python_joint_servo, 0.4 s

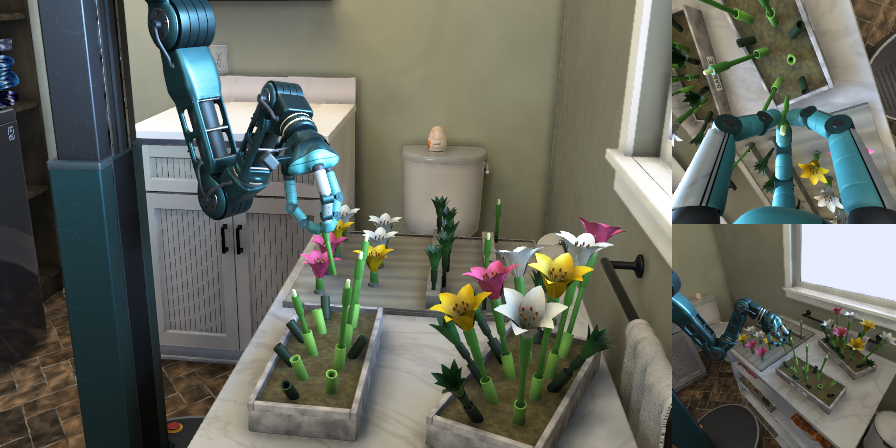R joints 35 12 136 -20 -89 -161, 389 -280 196, 26 -27 -93, -40 84 -36, 7, tips 0 -12 151, 11 6 150, -10 6 150. Torso joints 673. Base. Camera 527 -1429 585, -10 94 -32, 99 10 0
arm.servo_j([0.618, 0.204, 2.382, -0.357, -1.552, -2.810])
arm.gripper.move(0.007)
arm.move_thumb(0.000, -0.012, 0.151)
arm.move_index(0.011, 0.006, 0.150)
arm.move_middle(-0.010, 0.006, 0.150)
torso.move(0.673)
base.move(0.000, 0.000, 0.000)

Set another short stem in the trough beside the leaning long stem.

arm.servo_j([0.725, 0.165, 2.341, -0.322, -1.460, -2.795])
arm.gripper.move(0.000)
arm.move_thumb(0.000, -0.003, 0.146)
arm.move_index(-0.001, -0.001, 0.143)
arm.move_middle(0.002, -0.001, 0.143)
